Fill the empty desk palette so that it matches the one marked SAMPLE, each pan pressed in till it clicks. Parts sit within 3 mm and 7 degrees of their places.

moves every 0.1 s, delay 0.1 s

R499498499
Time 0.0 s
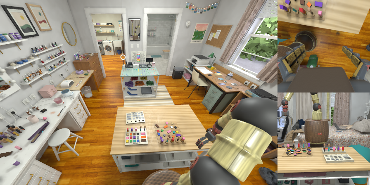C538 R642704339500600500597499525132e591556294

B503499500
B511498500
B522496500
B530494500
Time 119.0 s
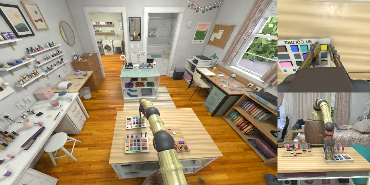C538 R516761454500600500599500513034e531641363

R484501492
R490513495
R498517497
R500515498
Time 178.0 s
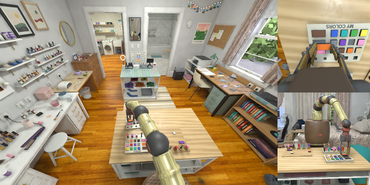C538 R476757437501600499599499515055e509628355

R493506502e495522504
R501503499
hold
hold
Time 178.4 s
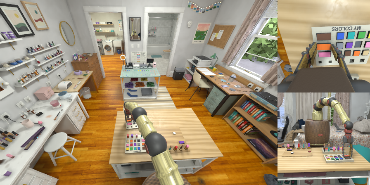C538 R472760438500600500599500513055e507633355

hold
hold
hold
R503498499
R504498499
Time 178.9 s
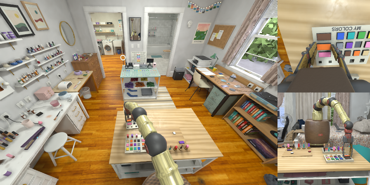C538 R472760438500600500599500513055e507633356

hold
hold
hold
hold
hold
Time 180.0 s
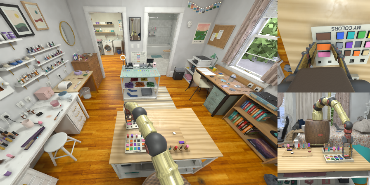C538 R472761437500600500599500513055e507633356

R502505499
R502505499
R501503499
R501502498
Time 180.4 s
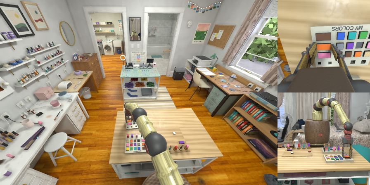C538 R472763438500600500599500513055e507635356

hold
hold
R501502498500500500510
R501502498500500500507
hold
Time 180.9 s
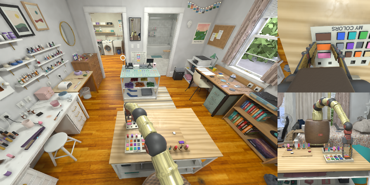C538 R472763438500600500599500514055e506636357

hold
hold
hold
hold
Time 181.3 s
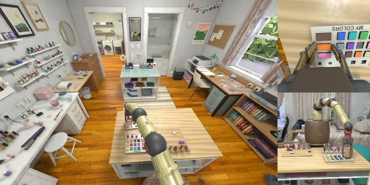C538 R472763438500600500599500513061e506636356

hold
hold
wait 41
R502497498
R502491499
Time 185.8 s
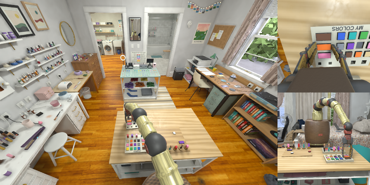C538 R472763438500600500599500513061e506636356

R493488498
R478490496
R474502495
R484514496
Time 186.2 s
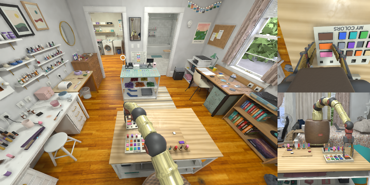C538 R468760437500600500599500513062e504634355

R497517498
R501514498
hold
R501514498499500502500
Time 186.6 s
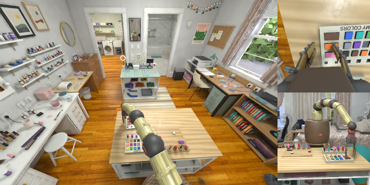C538 R464762439502600501599498513064e501640356

hold
R500513498
hold
R501504498499499504471
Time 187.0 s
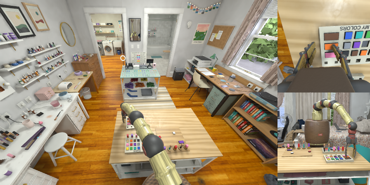C537 R464762439504600500599496513064e500642357

R502490497
R513479493
R531473485501498503500
R549475477501497502500
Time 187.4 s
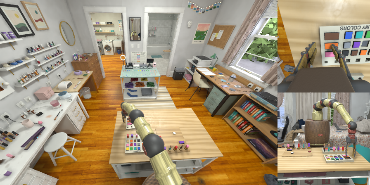C538 R465761437503600499599498513058e503635355

R556485473500496502500
R557494475499496501500
R555500477499497500500
R555500477499497499500
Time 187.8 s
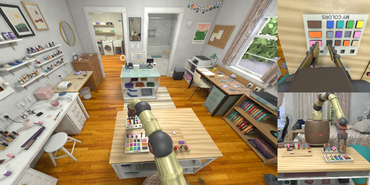C538 R486754428499600501598500518035e513614353

R555499476499497499500
R556497475499497500500
R556498475499497500500
R556498475499497500500
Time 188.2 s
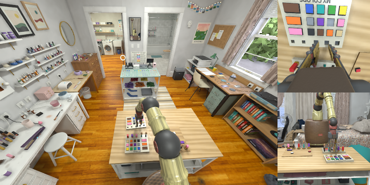C538 R508754418500600500598500522035e525605351

R556499476499496499500
R555498476500496499500
R555499476500497499500
R555498475500497499500
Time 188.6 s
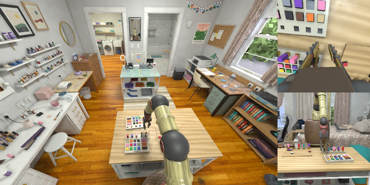C538 R530754409500600500596500527035e537598349

R555498475499497500500
R554498473499497500500
R552499470500497499500
R543500467500497499500
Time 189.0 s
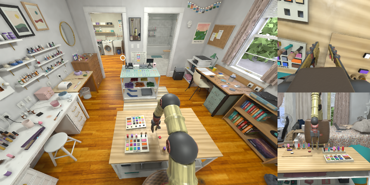C538 R553754399499600500595501531035e551594346

R528501466500497499500
R514503472499497499500
R504505485
R500505496
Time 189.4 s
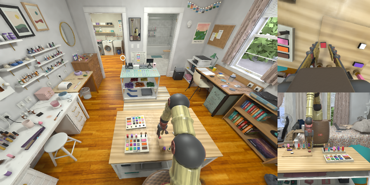C538 R565755387499600500594500535035e559591343

hold
hold
R500498498
hold
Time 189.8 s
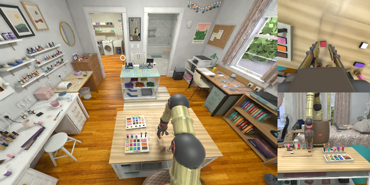C538 R566757386500600499593500536035e560593343

hold
hold
R498498499
R497498499
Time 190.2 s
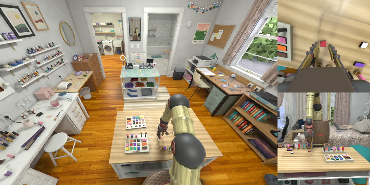C538 R566757386500600499594500535035e560593343

hold
hold
hold
R500508498
R499517498
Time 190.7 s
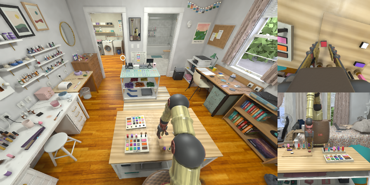C538 R565757385500600499593500535035e560592343

R499520498
R499513500501500500500
R499506498
R500501498
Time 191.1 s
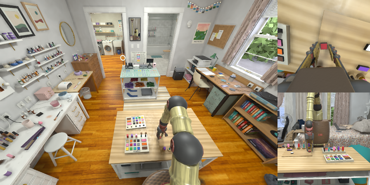C538 R565764385500600499593500535035e560598346

hold
hold
R499498499500500500483
hold
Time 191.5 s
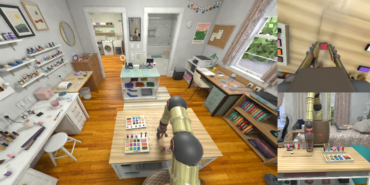C538 R565765385500600500593500535035e560599346

hold
hold
hold
hold
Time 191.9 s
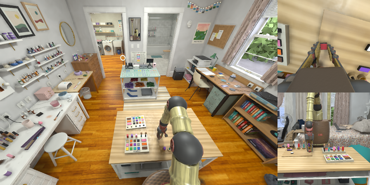C538 R565765385500600500593500536028e560599346

hold
hold
R499497500
R499488500
R496479503
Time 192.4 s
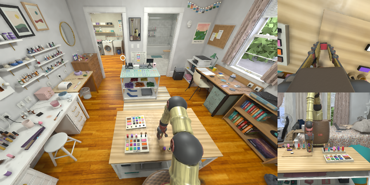C538 R565765385500600500593500536027e560599346

R485476514500501500500
R473482525500503500500
R464489535500504500500
R462495536500504500500
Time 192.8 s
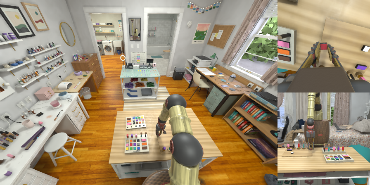C538 R559757391500600500594500534027e555594345

R463498536500504500500
R464498535501504500500
R464498535501504501500
R463498535501504501500
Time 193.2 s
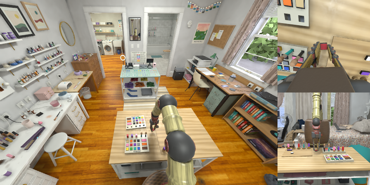C538 R547756404501600499596500529027e546599349

R463498536501504500500
R463499536501504500500
R463499536501504500500
R464498535501504501500
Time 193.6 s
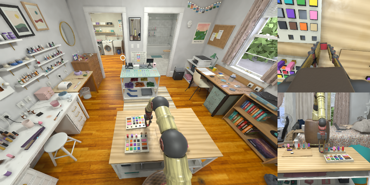C538 R532756419501600499597499523027e537606354

R464498535501504501500
R465500535501504501500
R468503532501504500500
R473505526501504500500
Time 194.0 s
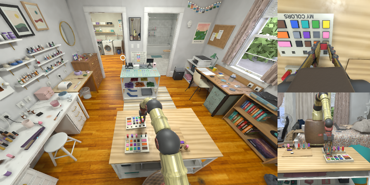C538 R515756435500600499599500517027e529617358

R484506515
R494506505
R501503500
hold
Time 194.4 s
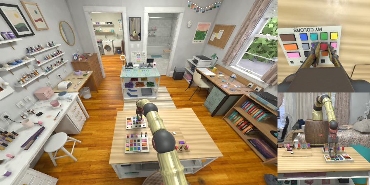C538 R508759442501600499599499514027e526627359

hold
hold
hold
hold
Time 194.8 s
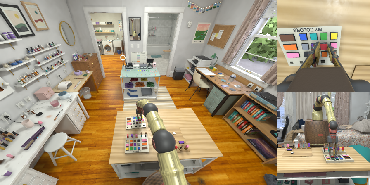C538 R507760443500600500599500514027e525627360

R502498498
R503498498
hold
hold
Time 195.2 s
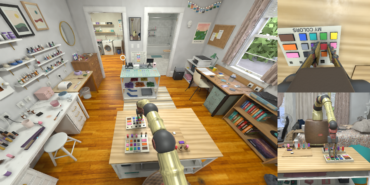C538 R508760442500600500599500514027e526627360

hold
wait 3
R501500499
R500502498500501500500
R500504498
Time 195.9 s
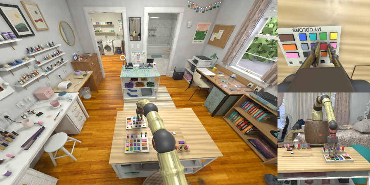C538 R508760442500600500599500514027e526627360

R501505499
R501505499
R501506499
hold
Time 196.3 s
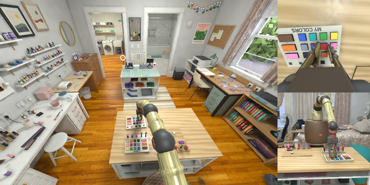C538 R508761443500600500599500513027e525629361

hold
R501500499
R501495499
R501494499
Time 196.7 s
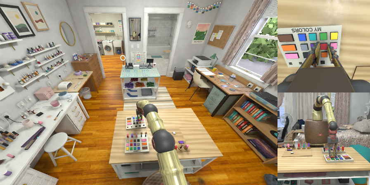C538 R507761443500600500599500513027e525630361

hold
hold
hold
R501497498
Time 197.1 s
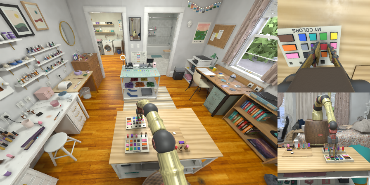C538 R508760442500600500599500513027e526628360

hold
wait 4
R501499499
R501501499500499500500
R501503498
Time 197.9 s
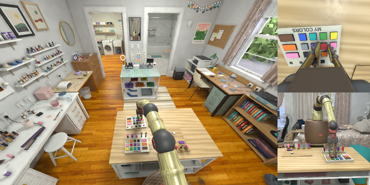C538 R508760442500600500599500513027e526627360

R501505498
R501504499
R501503499
R501503499
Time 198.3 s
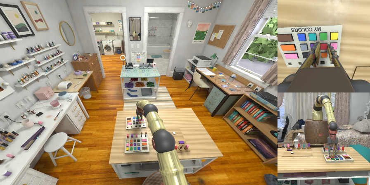C538 R508762442500600500599500514027e526629360

hold
hold
R501500499500500500510
R500497499500500500507
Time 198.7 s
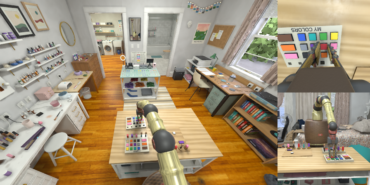C538 R508762443500600500599500514027e525630361

hold
R500496499
hold
R501498498
